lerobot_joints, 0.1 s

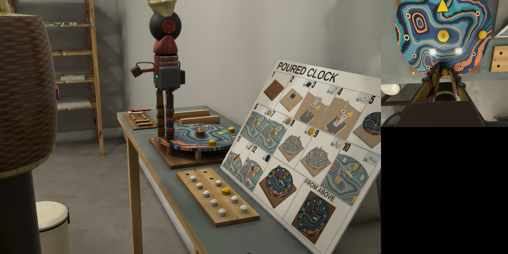R joints 2 32 49 91 1 8 -2, 480 -18 66, 0 0 -100, -1 -100 0, 28. Torso joints 472. Base. Camera 200 -1029 369, 31 91 -27, 95 -32 -1
{"j1.pos": 2.5, "j2.pos": 31.7, "j3.pos": 49.0, "j4.pos": 91.1, "j5.pos": 0.7, "j6.pos": 8.0, "j7.pos": -2.4, "grip.pos": 21, "t1.pos": 472.1, "forward.pos": 0.0, "left.pos": 0.0, "turn_left.pos": 0.0}

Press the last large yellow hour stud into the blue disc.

{"j1.pos": 2.5, "j2.pos": 31.5, "j3.pos": 49.0, "j4.pos": 91.2, "j5.pos": 0.8, "j6.pos": 8.2, "j7.pos": -2.5, "grip.pos": 21, "t1.pos": 472.1, "forward.pos": 0.0, "left.pos": 0.1, "turn_left.pos": 0.0}
